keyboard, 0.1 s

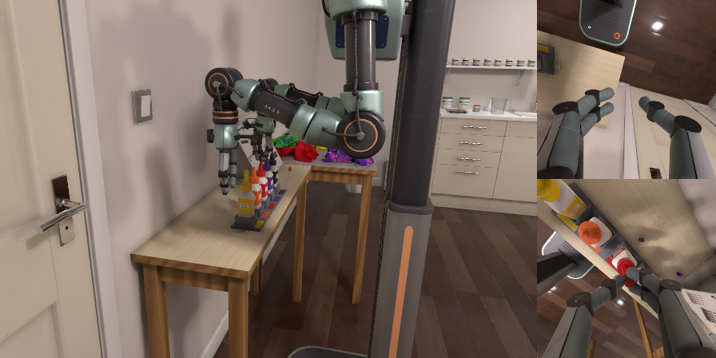R -18 317 1354, -7 100 7, -58 -10 81, 2, tips 0 -11 146, 12 8 147, -12 10 147. L -94 279 888, 0 100 0, -2 0 -100, 34, tips 0 26 145, 12 -25 146, -12 -25 146. Base. Camera 513, 1 28 96, 100 -2 0

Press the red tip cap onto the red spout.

R> f2 x2
